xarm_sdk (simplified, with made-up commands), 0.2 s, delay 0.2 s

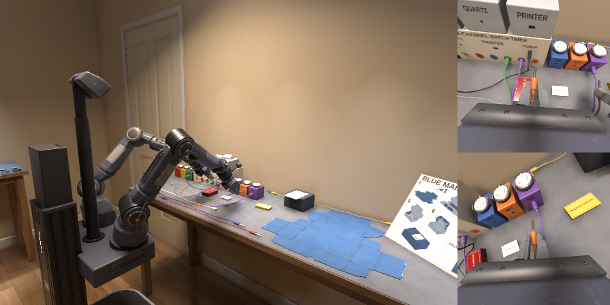R 604 -314 75, 64 0 -77, -27 -94 -22, 12. L 594 -126 120, 71 1 -70, 1 -100 0, 12. Base. Camera -456 -1138 560, 75 63 -20, 64 -77 1
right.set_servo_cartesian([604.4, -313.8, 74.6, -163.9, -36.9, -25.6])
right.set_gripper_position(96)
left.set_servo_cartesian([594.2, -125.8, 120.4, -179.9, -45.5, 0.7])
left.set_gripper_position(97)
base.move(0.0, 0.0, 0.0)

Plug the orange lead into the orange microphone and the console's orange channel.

right.set_servo_cartesian([638.5, -293.7, 56.3, -161.2, -38.2, -14.7])
right.set_gripper_position(1)
left.set_servo_cartesian([624.5, -128.3, 56.2, -179.9, -45.9, 0.0])
left.set_gripper_position(2)
